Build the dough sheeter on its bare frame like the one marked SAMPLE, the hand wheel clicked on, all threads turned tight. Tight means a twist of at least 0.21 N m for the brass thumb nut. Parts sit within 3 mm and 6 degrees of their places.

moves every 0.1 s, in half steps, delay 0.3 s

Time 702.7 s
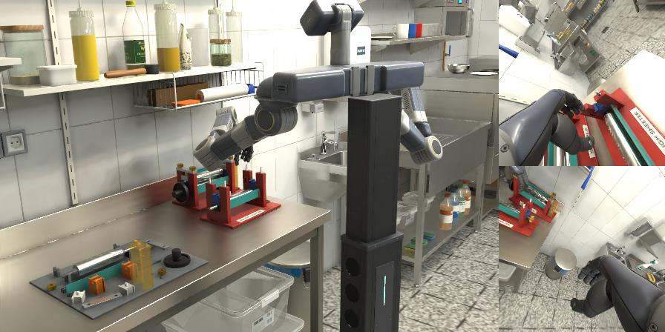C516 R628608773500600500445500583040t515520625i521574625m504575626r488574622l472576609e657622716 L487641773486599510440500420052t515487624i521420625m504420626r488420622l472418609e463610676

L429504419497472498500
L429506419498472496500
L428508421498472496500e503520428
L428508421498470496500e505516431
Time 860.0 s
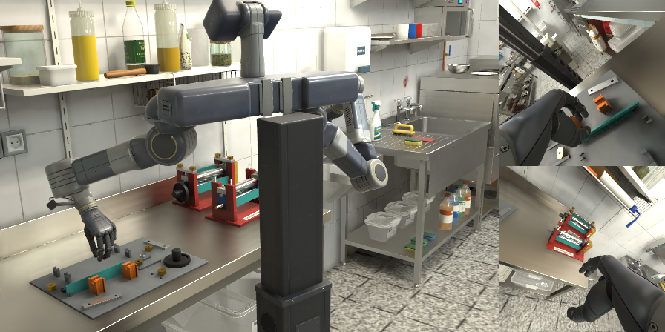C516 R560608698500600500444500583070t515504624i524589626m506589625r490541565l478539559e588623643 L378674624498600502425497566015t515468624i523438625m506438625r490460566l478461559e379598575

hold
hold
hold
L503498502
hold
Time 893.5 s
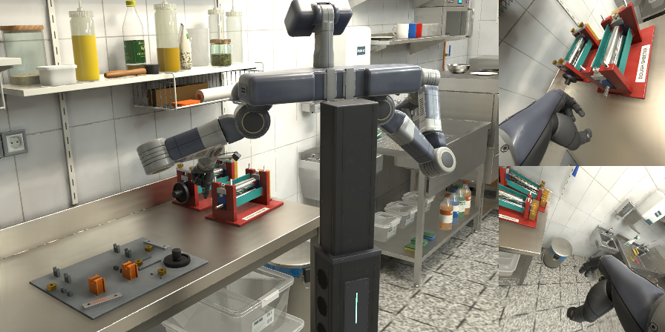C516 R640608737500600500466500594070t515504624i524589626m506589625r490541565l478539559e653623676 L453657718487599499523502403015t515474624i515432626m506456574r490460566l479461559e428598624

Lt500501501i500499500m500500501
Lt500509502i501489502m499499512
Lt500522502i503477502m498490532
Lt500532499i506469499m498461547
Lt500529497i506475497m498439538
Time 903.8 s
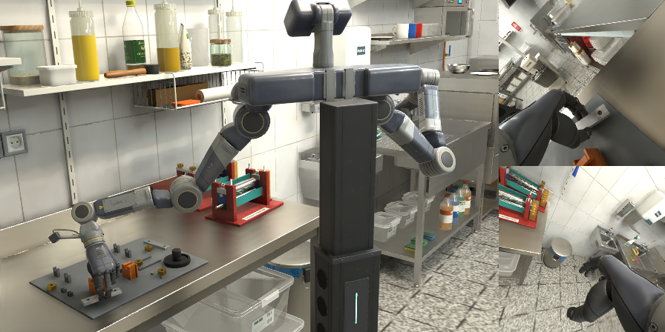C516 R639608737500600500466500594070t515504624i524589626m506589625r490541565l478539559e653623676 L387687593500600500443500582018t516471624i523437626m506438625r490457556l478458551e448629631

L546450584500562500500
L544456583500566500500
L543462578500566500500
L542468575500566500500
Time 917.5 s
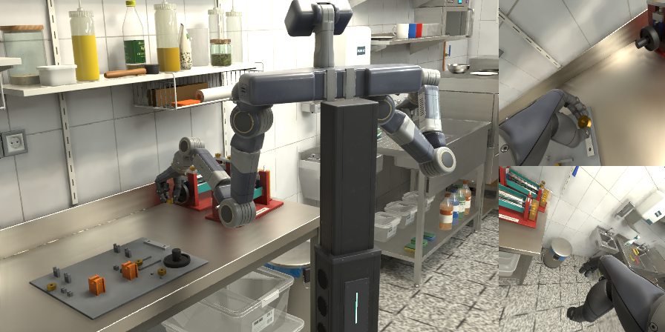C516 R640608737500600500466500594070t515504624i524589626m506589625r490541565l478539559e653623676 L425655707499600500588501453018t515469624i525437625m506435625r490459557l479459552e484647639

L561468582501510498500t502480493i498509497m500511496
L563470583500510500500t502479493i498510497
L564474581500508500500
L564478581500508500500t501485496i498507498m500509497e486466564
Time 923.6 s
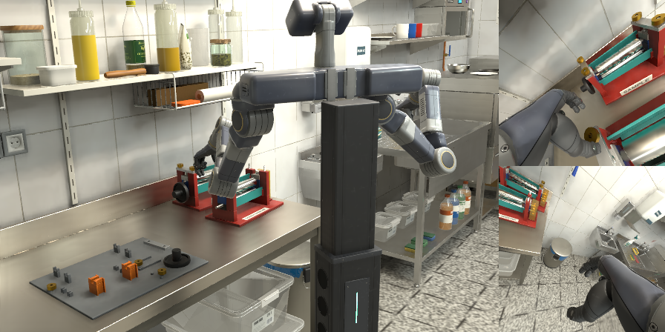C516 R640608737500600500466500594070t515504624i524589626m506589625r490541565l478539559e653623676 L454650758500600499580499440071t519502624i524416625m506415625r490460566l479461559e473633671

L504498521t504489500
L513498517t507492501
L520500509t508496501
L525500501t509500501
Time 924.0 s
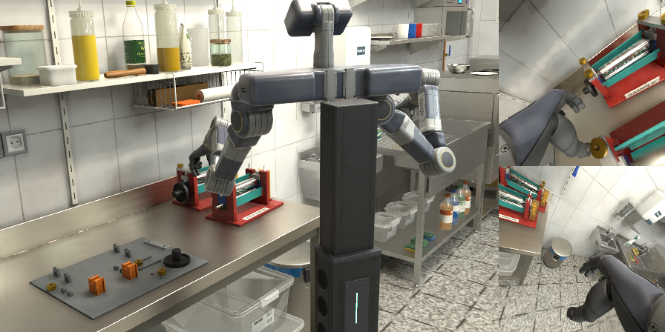C516 R639608737500600500466500594070t515504624i524589626m506589625r490541565l478539559e653623676 L450650761500600499580499439063t506494623i524416625m506415625r490460566l479461559e471631673

L527500493t509504501
L527502486t508509501
L524504479t506514501
L514504471t502518501
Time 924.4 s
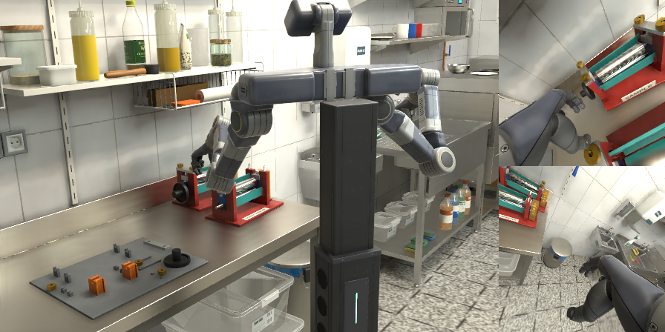C516 R639608737500600500466500594070t515504624i524589626m506589625r490541565l478539559e653623676 L452650764500600500580500439049t511480623i524416625m506415625r490460566l479461559e471630675

L505504468t497520501
L489502471t492518500
L478502478t491512499
L474502489t490505499
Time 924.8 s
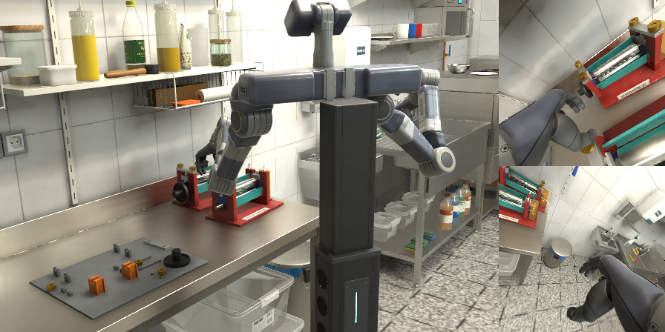C516 R640608737500600500466500594070t515504624i524589626m506589625r490541565l478539559e653623676 L456650762500600500579500439051t525481624i524416625m506415625r490460566l479461559e473632673

L472502500t489498500
L476500509t490493500
L481500517t494489500
L490500522t499488500
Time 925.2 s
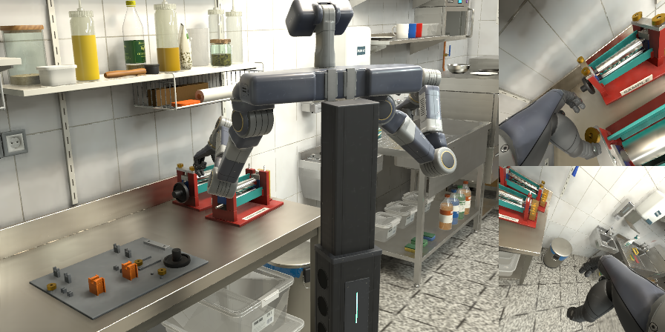C516 R640608737500600500466500594070t515504624i524589626m506589625r490541565l478539559e653623676 L454650758500600500580500439072t520503624i524416625m506415625r490460566l479461559e472633671

L501498522t504489501
L513498517t508491501
L521500512t510494501
L526500503t511498501
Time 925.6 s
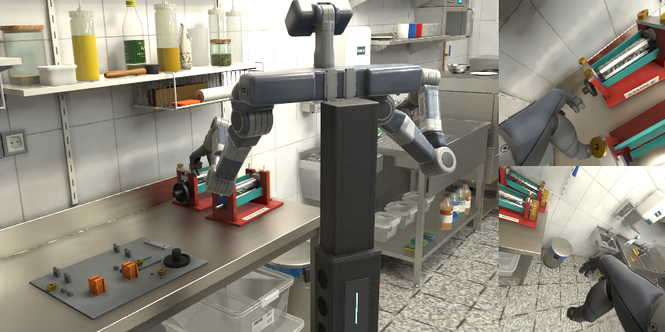C516 R640608737500600500466500594070t515504624i524589626m506589625r490541565l478539559e653623676 L450650761500600499579499439066t506496623i524416625m506415625r490460566l479461559e471631673

L529502494t511503501
L528502484t509508501
L523502476t506512501
L512504472t501515501
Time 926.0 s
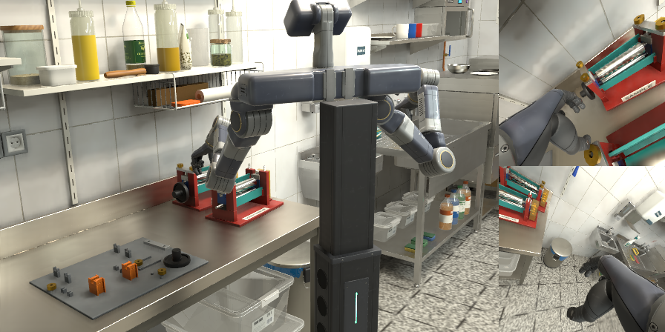C516 R639608737500600500466500594070t515504624i524589626m506589625r490541565l478539559e653623676 L452650764500600500579500439051t511481623i524416625m506415625r490460566l479461559e472630675

L500504468t496516501
L488502472t493513500
L480502479t491509500
L473502491t490503499
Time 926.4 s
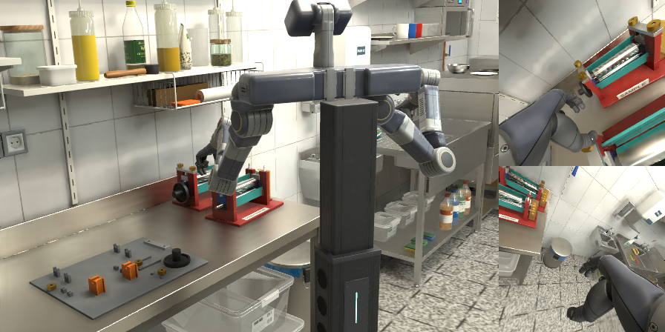C516 R640608737500600500466500594070t515504624i524589626m506589625r490541565l478539559e653623676 L457650762500600500580500439053t525484624i524416625m506415625r490460566l479461559e473632673

L472502500t489497500
L474500508t490492500
L478498517t493488500
L488500521t499487500
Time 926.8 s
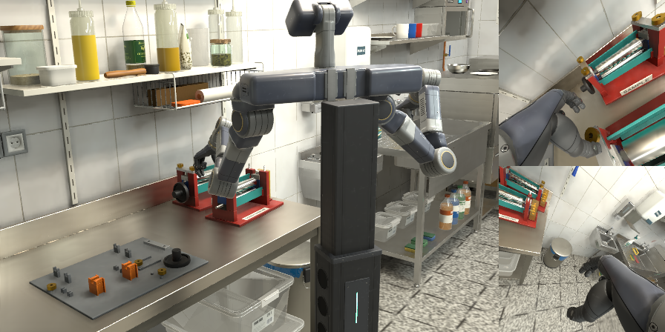C516 R640608737500600500466500594070t515504624i524589626m506589625r490541565l478539559e653623676 L454650758500600500580500439072t521502624i524416625m506415625r490460566l479461559e473633671

L501500522t504488501
L513498517t507490501
L521498512t509493501
L527500502t510498501
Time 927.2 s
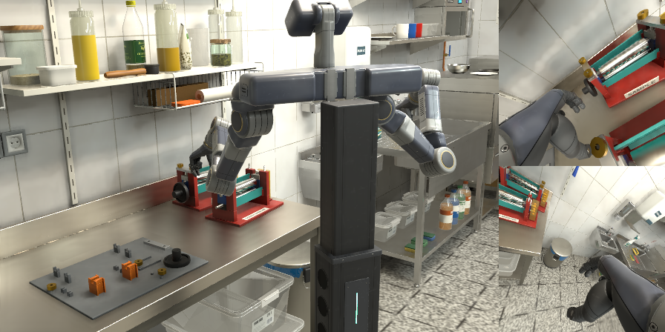C516 R640608737500600500466500594070t515504624i524589626m506589625r490541565l478539559e653623676 L450650761500600499579499439065t506496623i524416625m506415625r490460566l479461559e472631673

L527500493t509503501
L525502485t508508501
L522502478t505513501
L514504471t501516501
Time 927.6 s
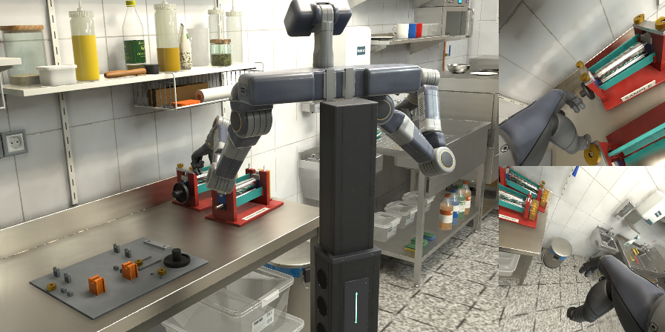C516 R639608737500600500466500594070t515504624i524589626m506589625r490541565l478539559e653623676 L452650764500600500579500439050t511481624i524416625m506415625r490460566l479461559e472630675

L504504470t496518500e496510484
L498504476t492517500
Lt491513499
L493500492t489506499
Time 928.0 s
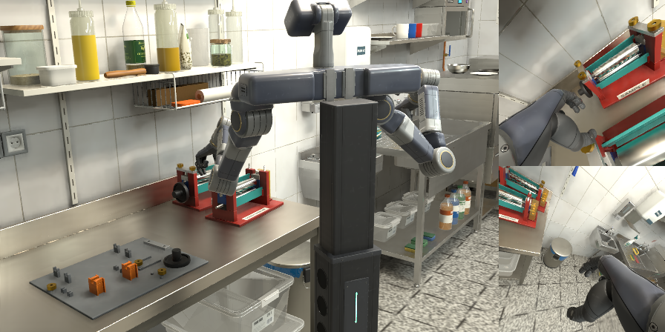C516 R640608737500600500466500594070t515504624i524589626m506589625r490541565l478539559e653623676 L456650762500600500579500439050t525481624i524416625m506415625r490460566l479461559e474632673

Lt491501499
Lt496494500
Lt499492501
L501500498t500491501
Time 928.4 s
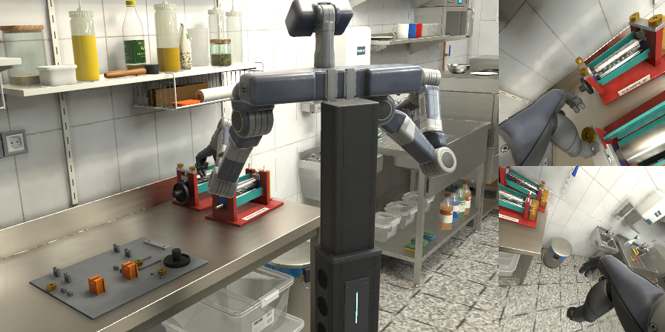C516 R640608737500600500466500594070t515504624i524589626m506589625r490541565l478539559e653623676 L456650758500600500580500440068t517499624i524416625m506415625r490460566l479461559e473633671

L500500500t501490501
Lt502489501
Lt503489500
Lt503488500
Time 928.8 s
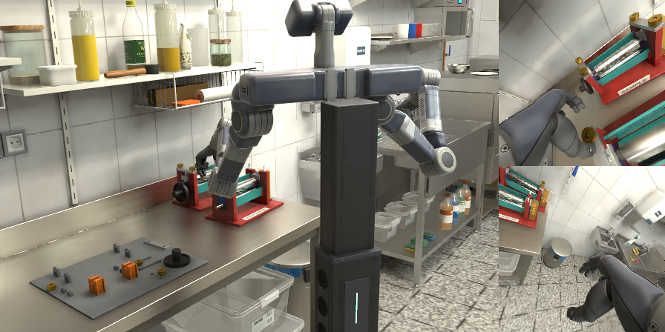C516 R640608737500600500466500594070t515504624i524589626m506589625r490541565l478539559e653623676 L456650759500600499580500439067t513498624i524416625m506415625r490460566l479461559e473633671

Lt504487500
L494500499t504487500
L488500497t504486500
L484500495t504485500
L482500494t504484500
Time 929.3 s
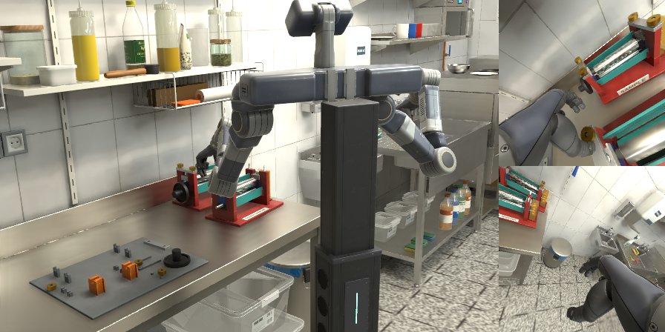C516 R640608737500600500466500594070t515504624i524589626m506589625r490541565l478539559e653623676 L457650759500600499579499439065t513495624i524416625m506415625r490460566l479461559e473633672

L480500498t502483500
L478500501t501482500
L477500503t501480499
L478500506t503479499
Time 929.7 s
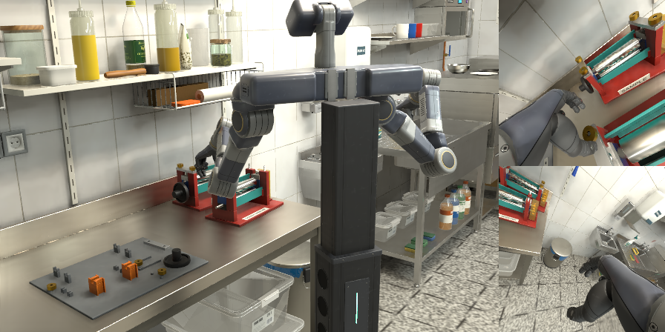C516 R640608737500600500466500594070t515504624i524589626m506589625r490541565l478539559e653623676 L456651758500600499579499439065t516496624i524416625m506415625r490460566l479461559e473633671

L482500511t506479499
L490498513
L497498512t507492500
L498498508t502505501
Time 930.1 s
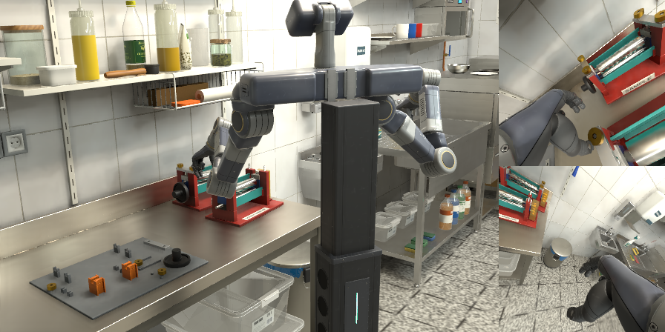C516 R640608737500600500466500594070t515504624i524589626m506589625r490541565l478539559e653623676 L452651757500600499579499439059t510490624i524416625m506415625r490460566l479461559e472633671

L497498505t498513501
L498498503t497514500
L501500505t497513500
L503500506t498513500
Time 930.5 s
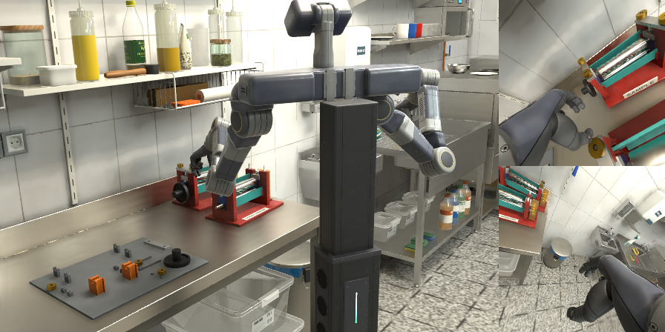C516 R640608737500600500466500594070t515504624i524589626m506589625r490541565l478539559e653623676 L451651761500600499579499439045t518476624i524416625m506415625r490460566l479461559e471632672

L509500505t499513500
L514500504t500513500
L517500503t501513500
L518500501t503514500
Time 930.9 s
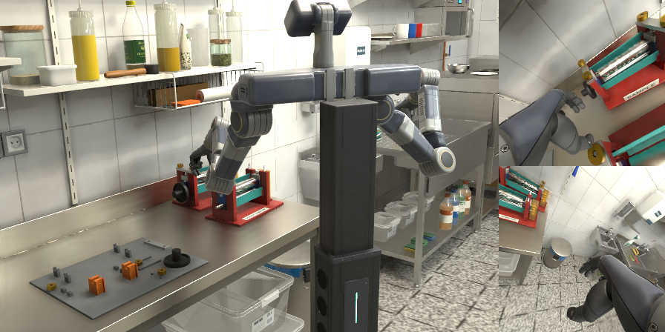C516 R639608737500600500466500594070t515504624i524589626m506589625r490541565l478539559e653623676 L450651763500600499580500440054t514485624i524416625m506415625r490460566l479461559e471630674

L520502498t504515500
L522502494t505516500
L524504491t505518499
L499498497500500500500t506520499
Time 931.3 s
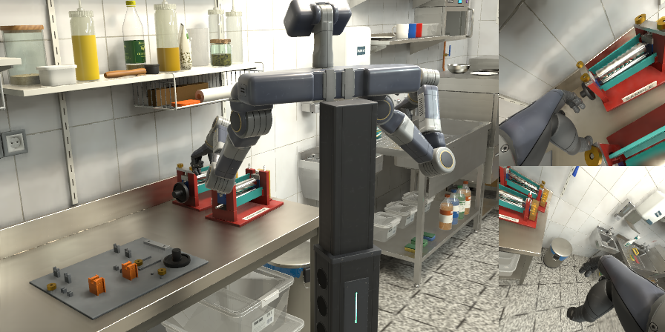C516 R639608737500600500466500594070t515504624i524589626m506589625r490541565l478539559e653623676 L451650764500600500580500440055t512486624i524416625m506415625r490460566l479461559e472630675

Lt506522499
Lt503520499
hold
hold
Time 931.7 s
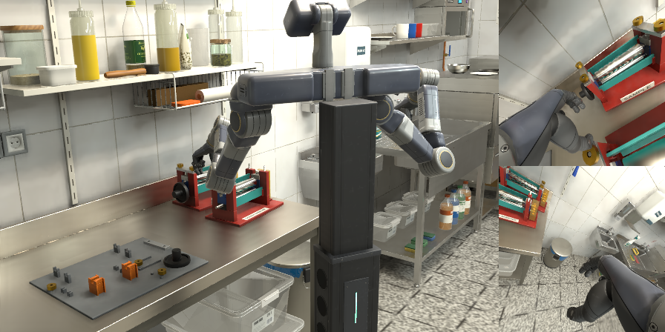C516 R639608737500600500466500594070t515504624i524589626m506589625r490541565l478539559e653623676 L452650765500600500580500439056t515487624i524416625m506415625r490460566l479461559e472630675

Lt500516498
L510502494t498501499i500505500m500505500
L511504497498500499500t497494499
L510496499t498494500i500505500
